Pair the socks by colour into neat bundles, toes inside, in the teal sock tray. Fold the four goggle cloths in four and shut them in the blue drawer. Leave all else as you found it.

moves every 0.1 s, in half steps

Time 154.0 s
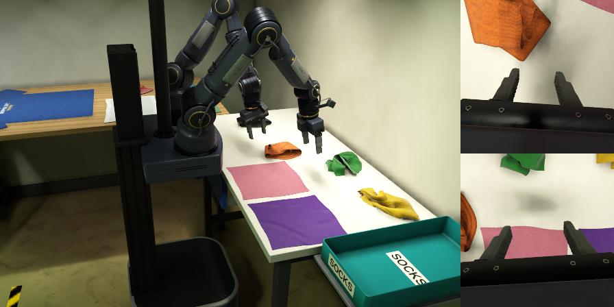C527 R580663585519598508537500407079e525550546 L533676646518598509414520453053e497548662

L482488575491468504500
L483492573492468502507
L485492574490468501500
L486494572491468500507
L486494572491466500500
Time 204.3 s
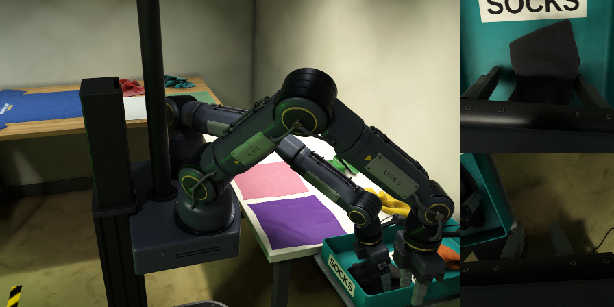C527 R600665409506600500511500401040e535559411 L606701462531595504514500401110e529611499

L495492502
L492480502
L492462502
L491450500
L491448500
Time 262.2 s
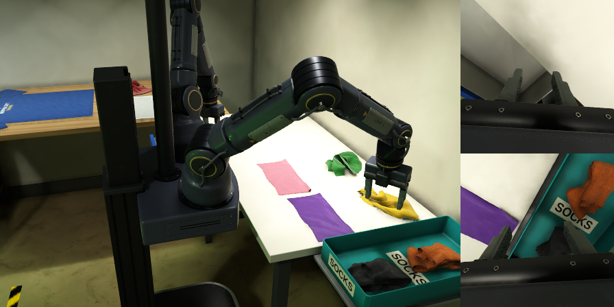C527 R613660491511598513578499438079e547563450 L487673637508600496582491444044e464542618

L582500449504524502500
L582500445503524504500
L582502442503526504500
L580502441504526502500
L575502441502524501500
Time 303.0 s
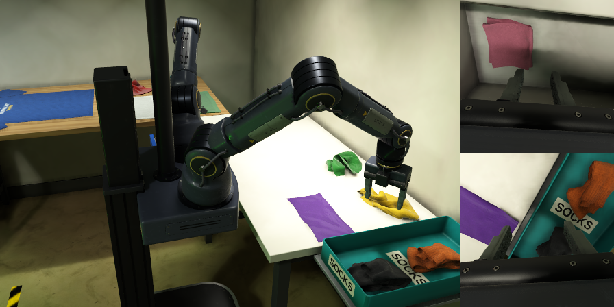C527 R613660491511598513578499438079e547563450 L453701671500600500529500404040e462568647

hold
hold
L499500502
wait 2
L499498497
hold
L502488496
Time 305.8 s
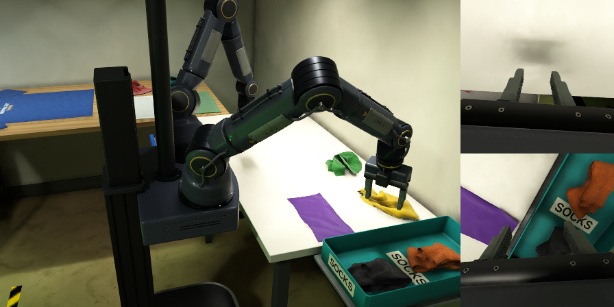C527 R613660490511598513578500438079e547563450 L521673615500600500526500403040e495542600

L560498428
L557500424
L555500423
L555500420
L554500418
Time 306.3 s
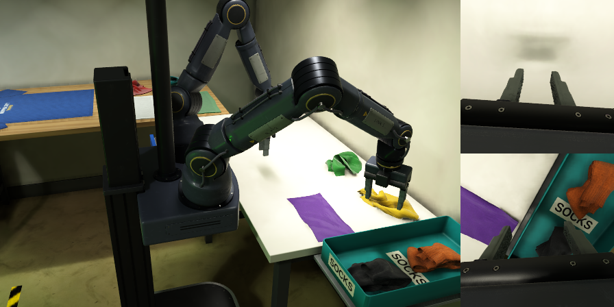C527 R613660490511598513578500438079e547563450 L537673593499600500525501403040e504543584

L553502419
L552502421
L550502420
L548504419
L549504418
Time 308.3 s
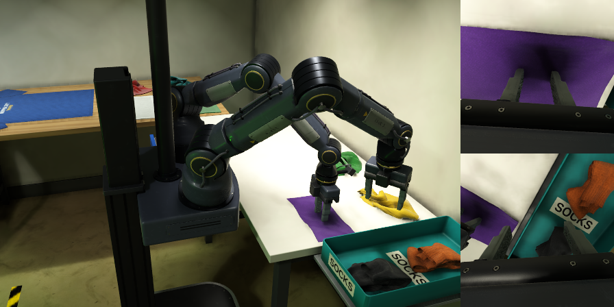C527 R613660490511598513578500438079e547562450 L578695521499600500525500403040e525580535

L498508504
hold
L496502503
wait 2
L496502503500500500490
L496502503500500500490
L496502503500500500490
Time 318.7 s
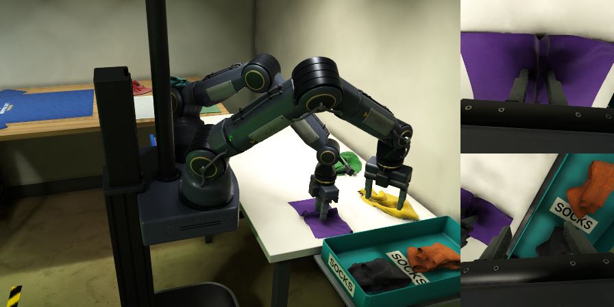C527 R613660490511598513578500438079e547563450 L578695522500600500525500403024e525579536

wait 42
L497502501500500500490
L497502501500500500490
L496502503500500500490
hold
L496502503500500500490
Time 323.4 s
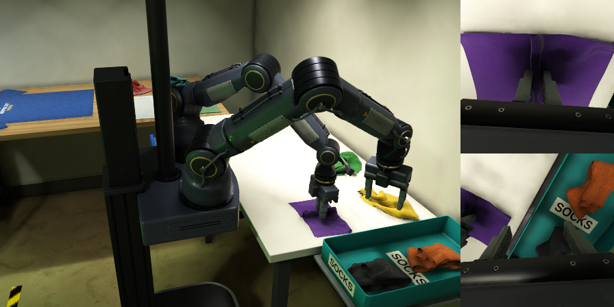C527 R613660490511598513578500438079e547563450 L578695522500600500525500403015e525579536

L497502501
hold
hold
hold
hold
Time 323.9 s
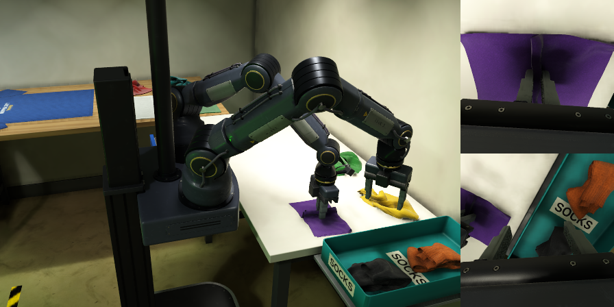C527 R613660490511598513578500438079e547563450 L578695522500600500525500403011e525579536

L496502503500500500494
L496502503500500500494
hold
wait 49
L496492503
L496482503
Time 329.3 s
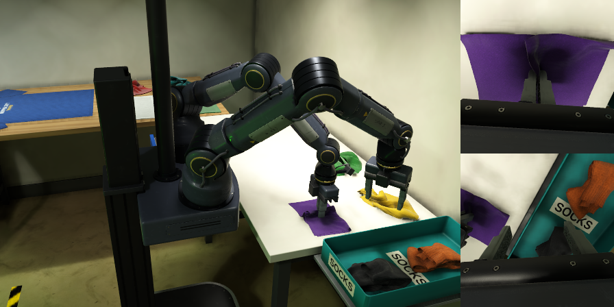C527 R613660490511598513578500438079e547563450 L578695522500600500525500403003e525579536

L497468501
L497458501
L497450501
L497446501e481472501
L496440503e480470503
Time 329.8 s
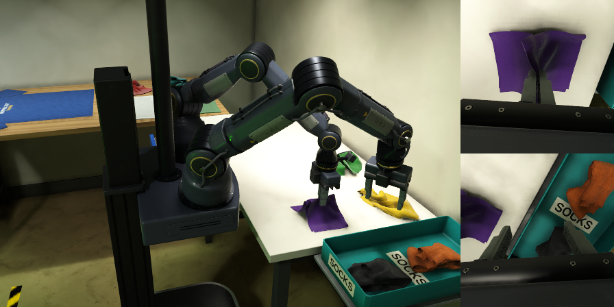C527 R613660490511598513578500438079e547562450 L578682522500600500525500403003e521572537

L494436506e479466509
L490434510
L485440519
L477448538
L469460554
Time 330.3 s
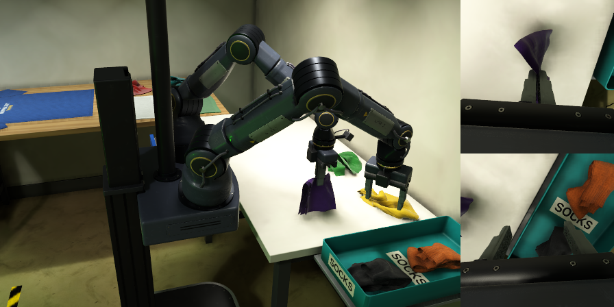C527 R613660490511598513578500438079e547563450 L574666528500600500525500403003e514560541

L466474563
L465484565
L470492555
L479496539
L489498521
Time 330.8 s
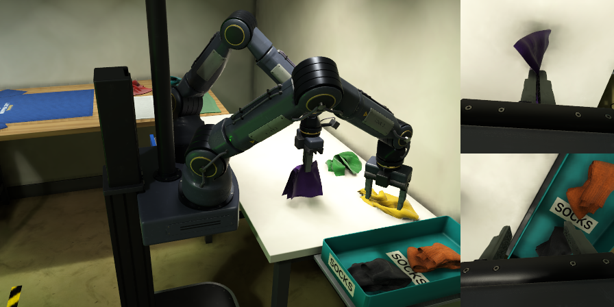C527 R613660490511598513578500438079e547563450 L567663542500600500525500403003e509552550

L496498507
hold
hold
hold
hold
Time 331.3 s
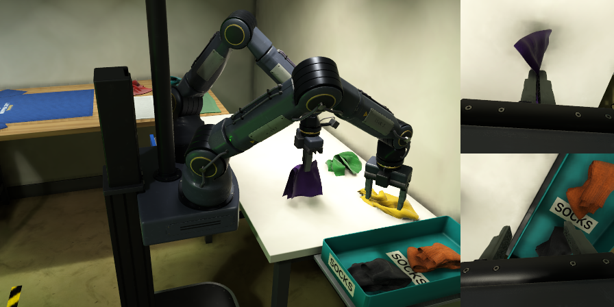C527 R613660490511598513578500438079e547563450 L567663542500600500525500403003e509551551

hold
hold
hold
hold
hold
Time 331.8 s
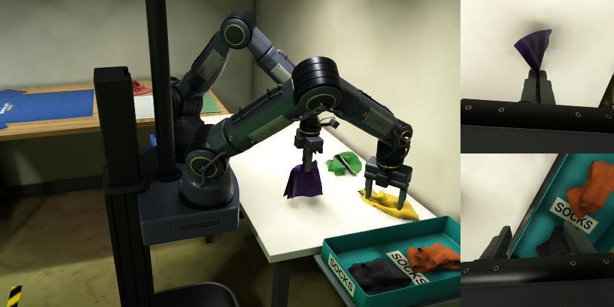C527 R613660490511598513578500438079e547563450 L567663542500600500525500403003e509551551

hold
hold
hold
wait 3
L490498522
L481498544
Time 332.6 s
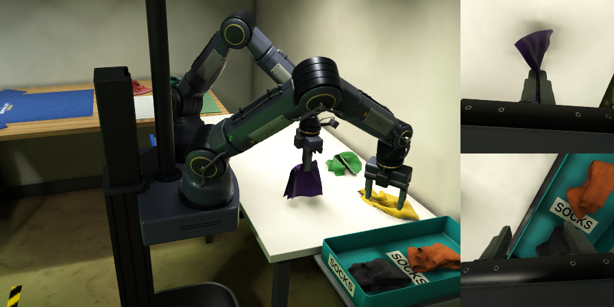C527 R613660490511598513578500438079e547563450 L566663544500600500525500403003e508551552

L470498568
L464498583500498500500e489480542
L459500589e487478545
L454500589500498500500e487478550
L453498586e484480550
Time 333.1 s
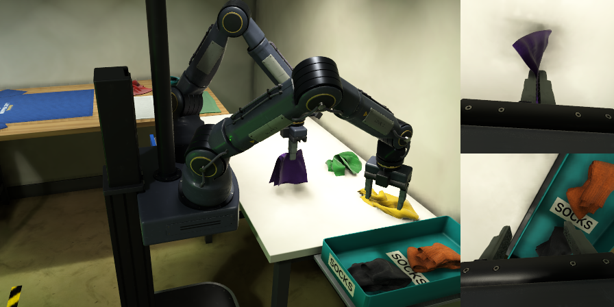C527 R613660490511598513578500438079e547562450 L558663563500600500526500403003e505545564

L452498588500498500500e481482551
L448498588
L447500585
L445500584
L445498581502498501500
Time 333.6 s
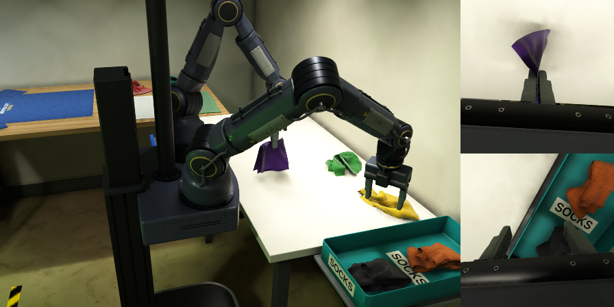C527 R613660490511598513578500438079e547563450 L544663587500600499527499404003e498540579

L442498582
L443500580
L441500579
L439498579
L438498576
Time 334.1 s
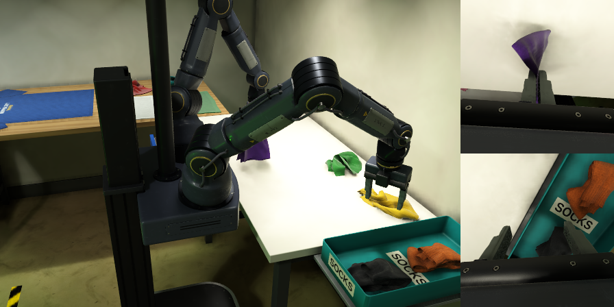C527 R613660490511598513578500438079e547563450 L527663611500600500528500404003e489538594

L437500578
L435500574
L431500569
L426502565
L424502561
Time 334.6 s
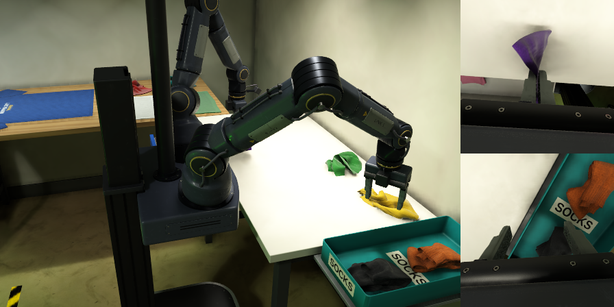C527 R613660490511598513578500438079e547563450 L508663631500600500528500404003e477537604

L420502559
L419502556
L420504552
L416504555
L417506553
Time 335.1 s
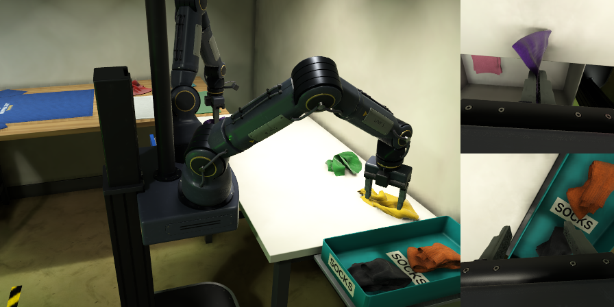C527 R613660491511598513578500438079e547563450 L486664647500600500528500404003e469538610

L421506548
L453504529
L484500509
hold
hold
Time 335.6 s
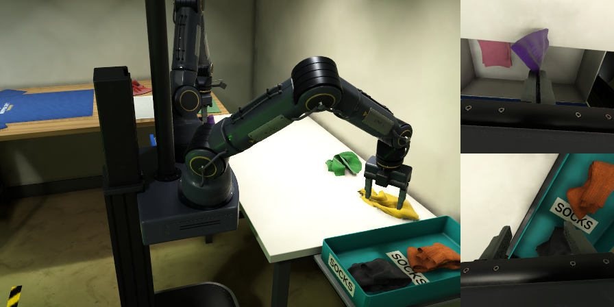C527 R613660491511598513578500438079e547563450 L475665654500600500528500404003e468540613

hold
hold
hold
L499500497
hold
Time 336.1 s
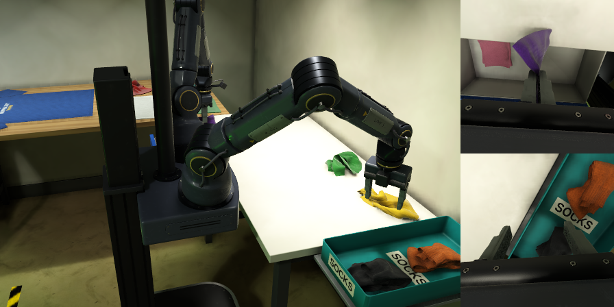C527 R613660491511598513578500438079e547563450 L475665653500600500528500404003e468540613

hold
hold
L464504524
L430510546
L419516556
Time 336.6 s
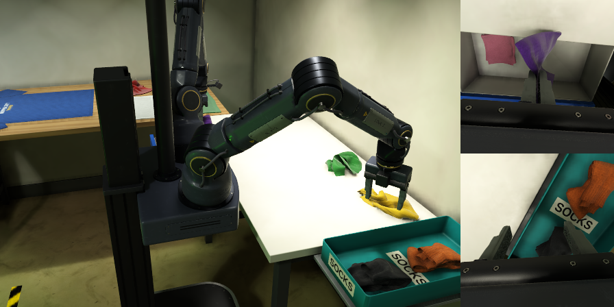C527 R613660490511598513578500438079e547563450 L471666657500600500528500404003e468541617

L429524555
L449542543
L467558532
L478566524
L483568518e510554558
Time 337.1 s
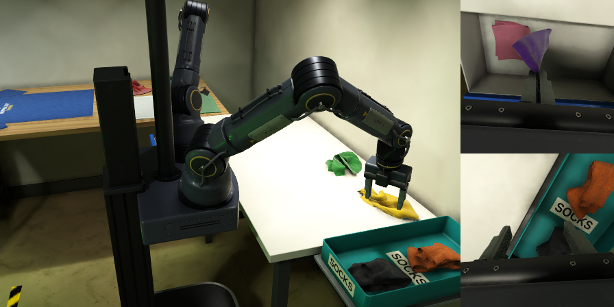C527 R613660491511598513578500438079e547563450 L456680670500600500528500404003e471553634

L486570513
L488570509
L491572509
L494572506
L497568501504500500500
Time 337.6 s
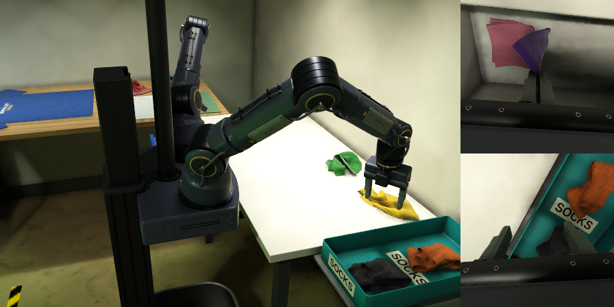C527 R613660491511598513578500438079e547563450 L453700673500600500528500404003e469569648

L499560497508498502500
L497556496513498505500
L499558493518500505500
L502552483522502505500
L505546473524500506500
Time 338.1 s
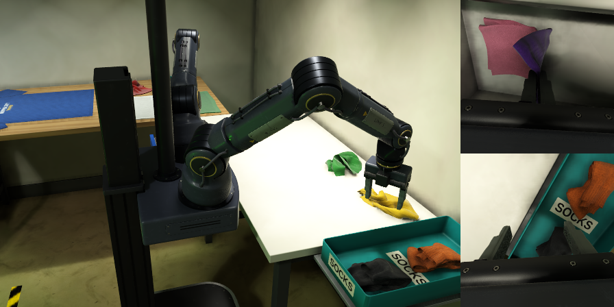C527 R613660491511598513578500438079e547563450 L453717671496599513528514405003e457581654

L508534464522500505500
L512528457521500507500
L513526455521500507500e453564511
L513528455520500504500
L512532457519500503500
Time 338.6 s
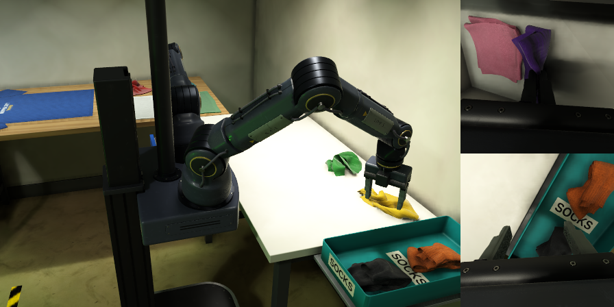C527 R613660491511598513578500438079e547563450 L457726660490594532527534410003e441597657

L512534457519500503500
L512534457518500505500
Re502500501 L511534458516500504500e506592506
L509536457516500504500e507598499
L509536459515500506500e515594497
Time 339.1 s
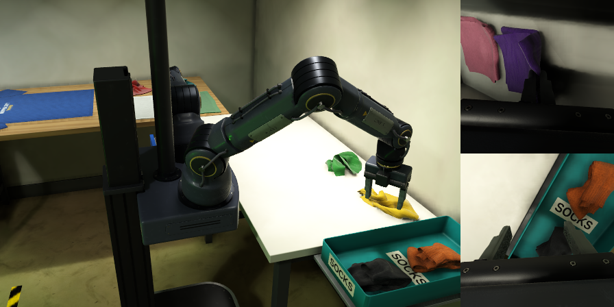C527 R613660491511598513578500438079e547563450 L460736648486587547525549416003e441622660

L508528468512500504500e519574494
L506520476508500502500e510552494
L502508488
hold
hold
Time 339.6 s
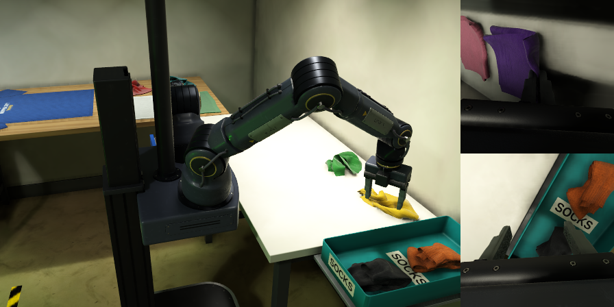C527 R613660491511598513578499438079e547563450 L462740643484584553524555420003e444634659

L500504491498500499513
L502504488
hold
hold
hold
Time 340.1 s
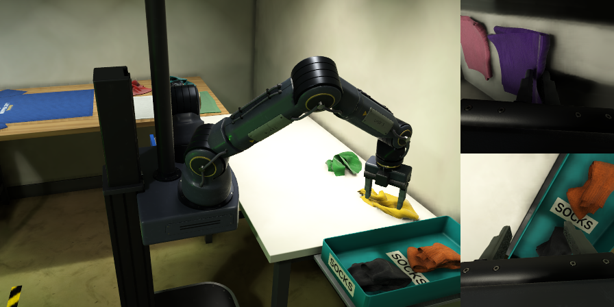C527 R613660491511598513578499438079e547563450 L462739644484582554524557421012e444634659

hold
hold
hold
L503508477490500497500
L506508472487500495500
L507504465482500495500
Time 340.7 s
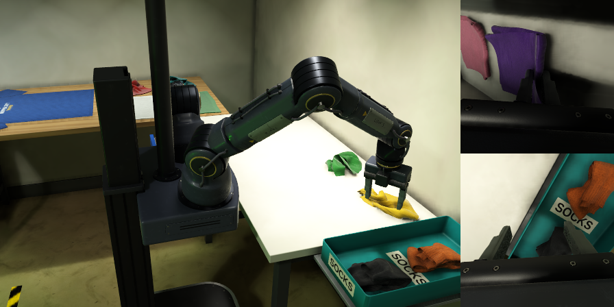C527 R613660491511598513578500438079e547563450 L462739642484583553524555420012e444634659

L508500464481500494512
L507492470476500494500e486464504
L503480477473500492522
L501468485471500491500
L501458489471500491515
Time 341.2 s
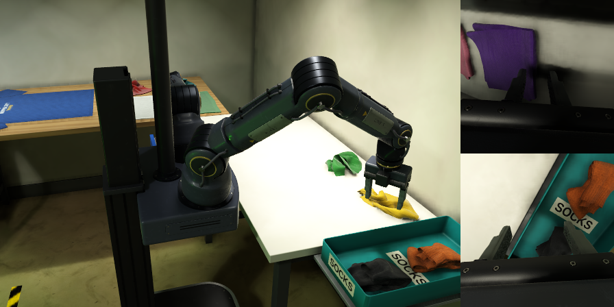C527 R613660490511598513578499437079e547563450 L464735635490594534527535410037e441622660

L500444496471500491500e491388495
L497434501473500492500e495374488
L495426504474500493500e510368478
L493422510476500494500e524366468
L491422513481500494500
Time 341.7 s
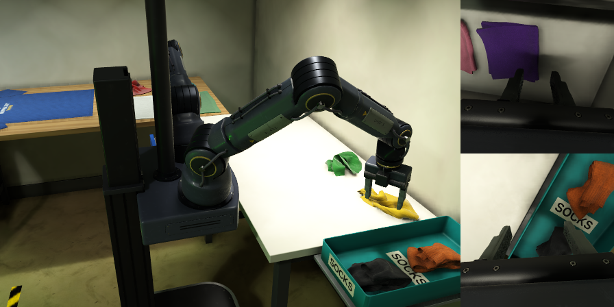C527 R613660491511598513578499438079e547563450 L464719635496599511528512405040e442588655

L490424519485500494500
L488428523488500496500
L486430526492500498500
L489444524
L492460519498500499500
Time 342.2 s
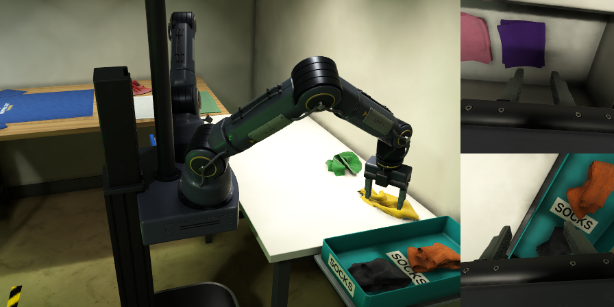C527 R613660491511598513578499437079e547563450 L461699642500600500528500404040e460561642

L493480508
hold
L498500499
hold
hold
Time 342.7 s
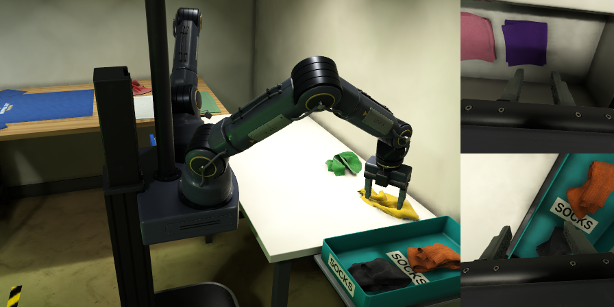C527 R613660491511598513578499438079e547563450 L460695643500600500528500404040e464559640

L504480500500498500500
L513458500500496500500
L525440500500494500500
L530428498500492500500e548444424
L548434496500486500500e530450423
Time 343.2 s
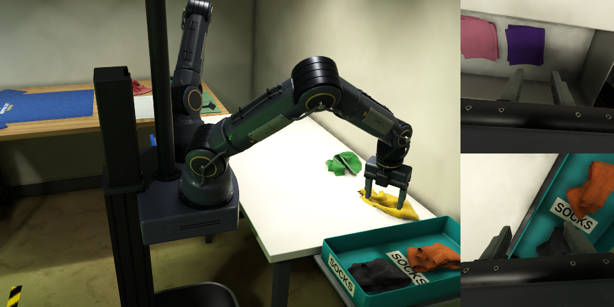C527 R613660491511598513578499437079e547563450 L465683644500600500532500405040e474549627

L566452492500480500500e529464434
L582468487500478500500e541478445
L592476482500476500500e553486449
L592482477500476500500
L592486473500476500500
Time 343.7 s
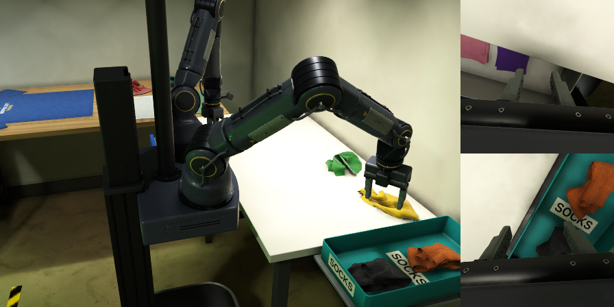C527 R613660491511598513578499438079e547563450 L487674640500600500552500414040e486542611

L593488471500476500500
L591490470500476500500
L590492469499476497500
L590492469499476497500
L591492467498474499500
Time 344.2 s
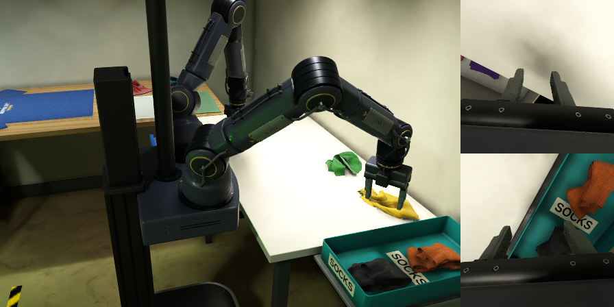C527 R613660490511598513578499438079e547563450 L513671632500600500570500429040e502544596

L591494467500474500500
L588496468501476498500e552526437
L589496466499476497500
L591498467498474499500
L588500468500474500497
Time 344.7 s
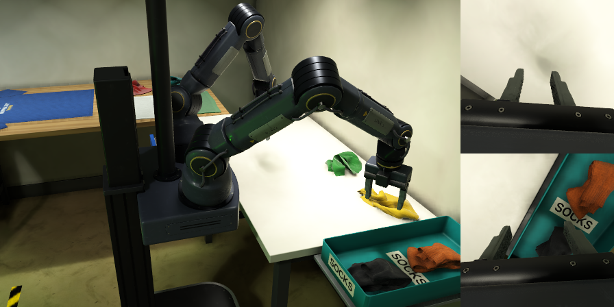C527 R613660490511598513578500438079e547562450 L539670623499600500585500448040e516551578

L586500467501474498500
L590502464499472497500
L590504464498470499500
L586506467500472500500e538550459
L584510466501472498500e536554463
